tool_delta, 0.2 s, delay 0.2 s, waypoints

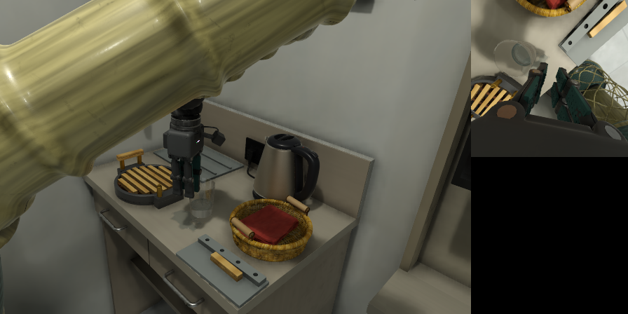R -94 397 690, 0 100 0, -31 0 -95, 19. Base. Camera 528, 2 42 91, 100 -5 0

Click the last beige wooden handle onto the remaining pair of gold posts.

R594564540499501539500 B500500500
